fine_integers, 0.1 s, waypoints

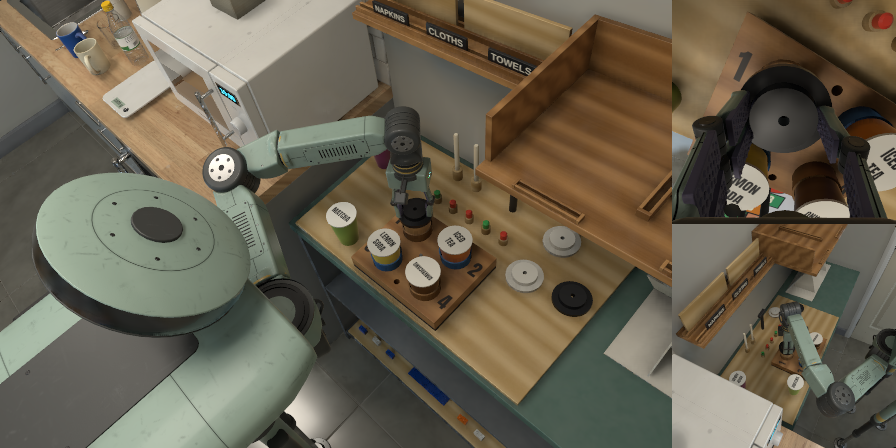R 630 84 144, 0 0 -100, 51 -86 0, 53. Base. Camera 153 -484 1128, 27 55 -79, 72 -66 -21
63039,8373,14357,30287,8239,-2,5318,0,0,0

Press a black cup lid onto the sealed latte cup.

63039,8362,14351,30264,8226,-50,7038,-74,25,5
